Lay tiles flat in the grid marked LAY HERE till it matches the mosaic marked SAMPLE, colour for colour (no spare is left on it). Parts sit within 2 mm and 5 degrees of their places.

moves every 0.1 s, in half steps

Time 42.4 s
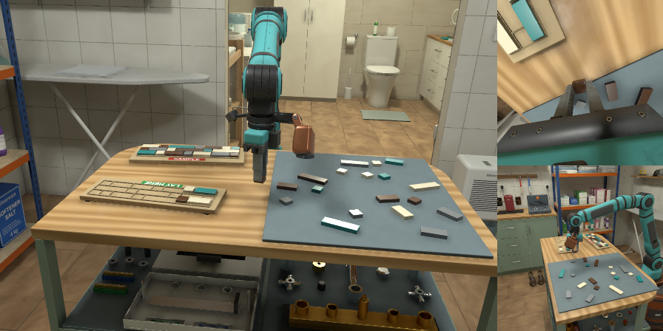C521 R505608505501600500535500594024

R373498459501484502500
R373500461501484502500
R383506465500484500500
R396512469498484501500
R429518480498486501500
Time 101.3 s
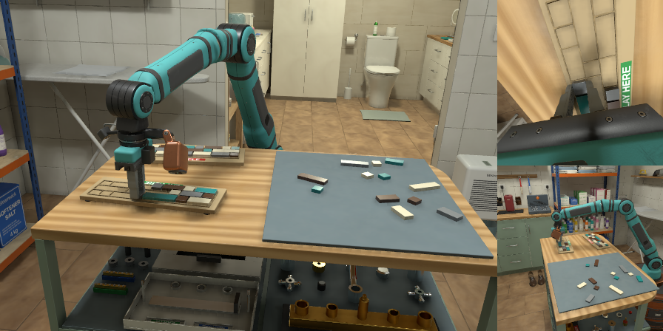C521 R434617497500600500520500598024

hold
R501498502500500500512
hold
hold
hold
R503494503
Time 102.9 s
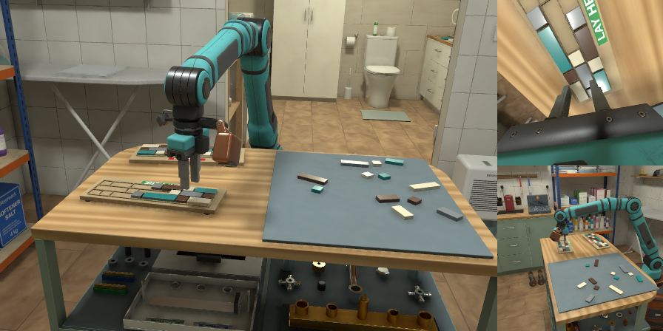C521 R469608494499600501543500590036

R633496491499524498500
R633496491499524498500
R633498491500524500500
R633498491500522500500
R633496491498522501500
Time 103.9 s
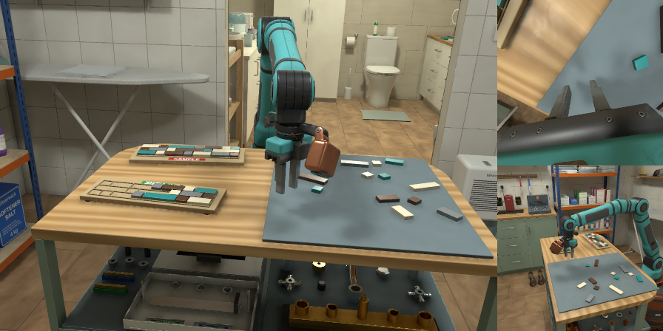C521 R526608489500600500572500569036

R634498493500524500500
R633498491500524500500
R633498491499524498500
R633496491499524498500
R633496491499522498500
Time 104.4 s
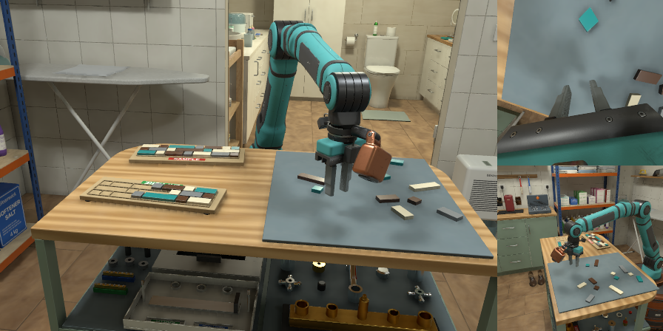C521 R555608486500600500584500555036

R633498491500522500500
R633498491500524500500
R631502491500524500500
R623510492499524498500
R606518493498522499500
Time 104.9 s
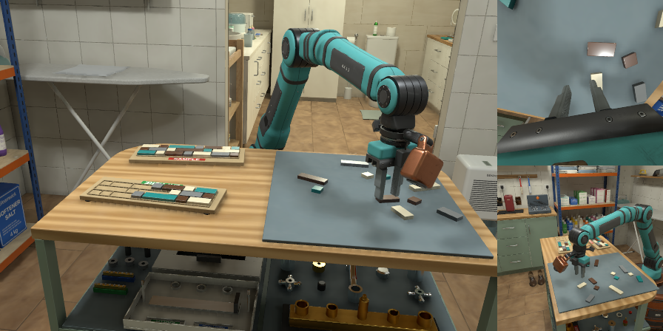C521 R583609484500600500592500539036

R574526496499520498500
R544526499500514500500
R517518501500508500500
hold
hold
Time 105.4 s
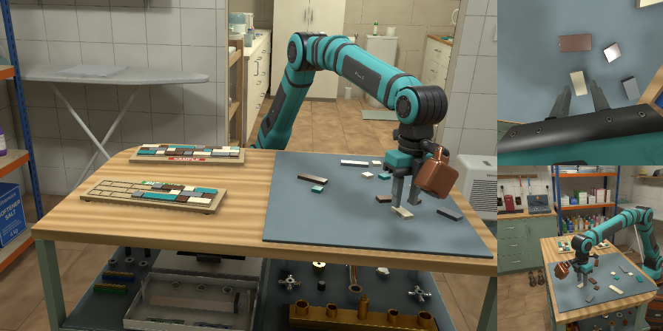C521 R591613483500600500595500531036

hold
hold
hold
R498498501
R496498499
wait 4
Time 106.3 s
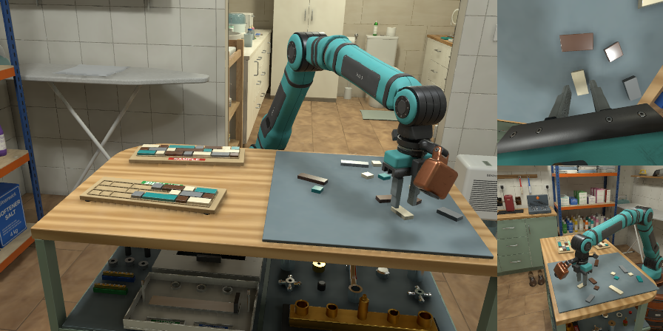C521 R590614483500600500595500531036

R499508502
R499520502
R499526502
R498520501
R498510501
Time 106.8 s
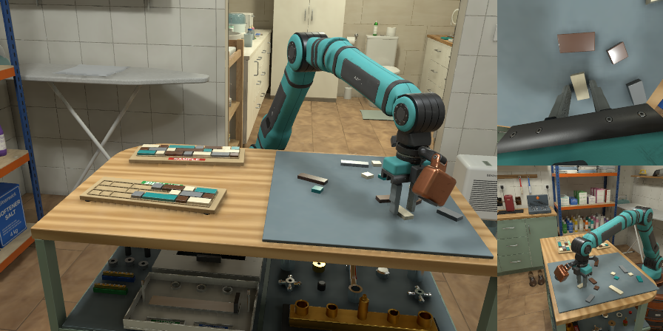C521 R590618483500600500595500531036

hold
hold
R501496502500500500464
hold
hold
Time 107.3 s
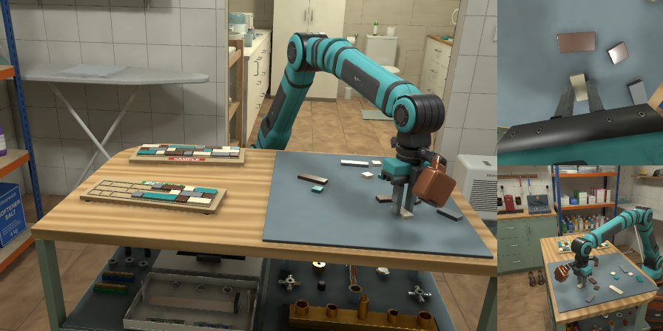C521 R590618483500600500595500531024

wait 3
R496484501
R489470504500496500500
R465450509500490500500
R437442513499482498500
R403450519499478498500
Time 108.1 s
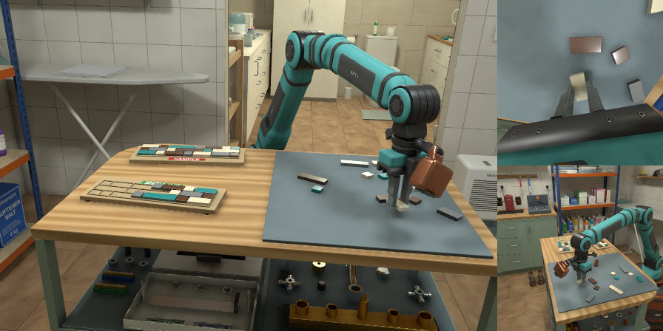C521 R585612484500600500593500536024

R381468522500476500500
R367484524500476500500
R365494524501476502500
R364496527500476500500
R366496526500476500500
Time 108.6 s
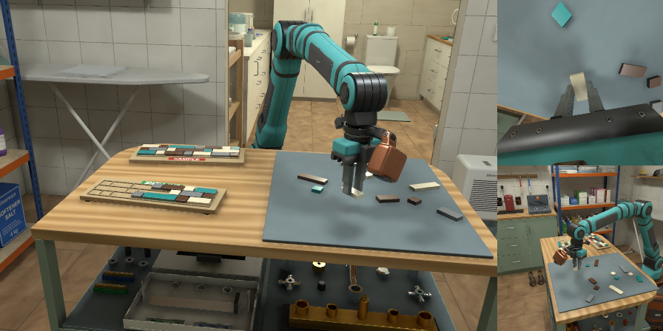C521 R558608489500600500585500552024

R366496526500476500500
R365496524501478502500
R366498526501478502500
R366498526501476502500
R366496526500476500500
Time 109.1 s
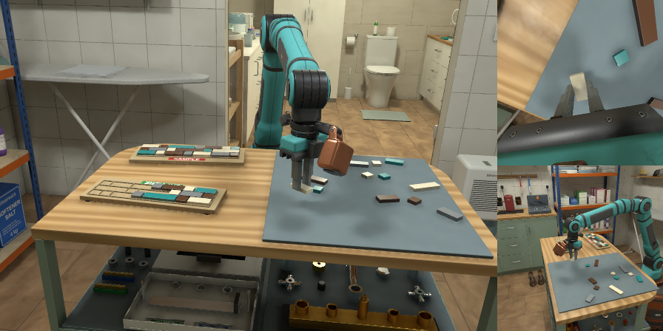C521 R529608494500600500575499567024

R366496526498476501500
R368498526498476501500
R368496526499476502500
R368498526501476502500
R368498526501476502500
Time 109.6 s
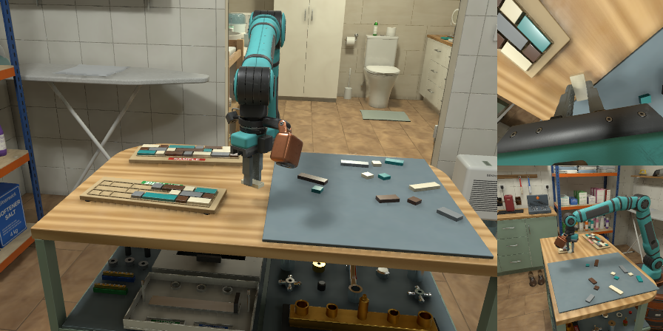C521 R500608499500600500561500579024

R368496526500476500500
R368496526500476500500
R368496526501476502500
R368498526501476502500
R368496526501478502500
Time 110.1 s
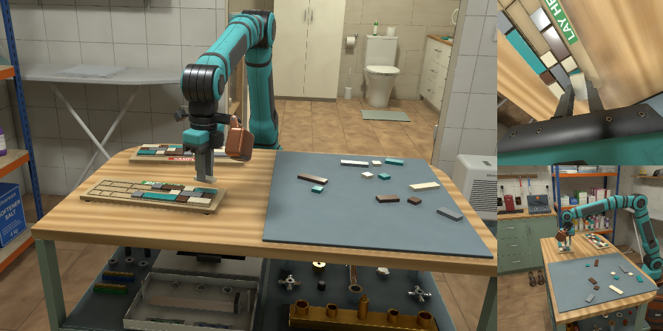C521 R471608505500600500546500589024

R366496526500478500500
R366498526500476500500
R370502525501476502500
R380508524501476502500
R398516521501478502500
